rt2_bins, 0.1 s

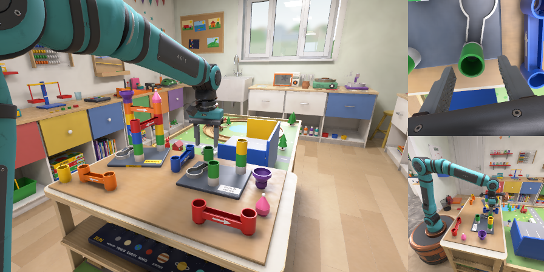R 707 245 873, 0 0 -100, -49 87 0, 56. Camera 221 -291 1151, 63 71 -33, 75 -67 -2

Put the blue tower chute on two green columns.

0 118 142 127 128 128 126 148
